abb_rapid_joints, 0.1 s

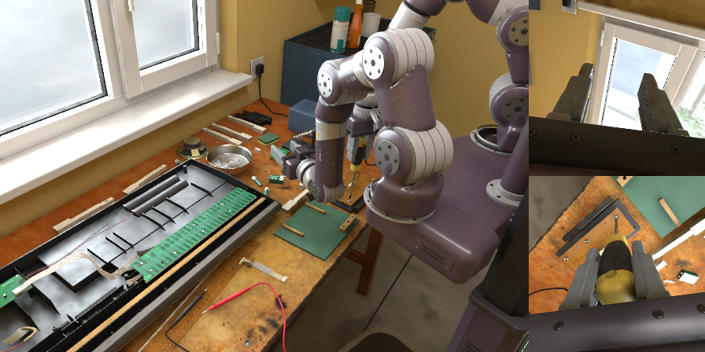R joints -28 15 35 109 0 22 45, 339 -38 944, 0 0 -100, 29 96 0, 33. L joints -12 31 80 76 0 -94 0, 491 96 933, 98 -21 -6, 21 98 0, 50. Torso joints 751. Base. Camera -272 793 1553, 63 -52 -57, -62 -79 4
T_ROB_R: MoveAbsJ [-28.5,14.6,34.5,109.0,-0.1,21.8,45.2], vmax, fine, tool0;
T_ROB_R: g_MoveTo 32.6;
T_ROB_L: MoveAbsJ [-12.2,31.4,80.3,75.6,-0.1,-94.1,0.2], vmax, fine, tool0;
T_ROB_L: g_MoveTo 50.2;
Set_torso [751.4];
Set_base [0.0,0.0,0.0];

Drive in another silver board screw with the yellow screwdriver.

T_ROB_R: MoveAbsJ [-28.4,14.6,34.5,109.1,-0.1,21.8,16.1], vmax, fine, tool0;
T_ROB_R: g_MoveTo 0.1;
Set_base [0.0,-0.1,0.0];
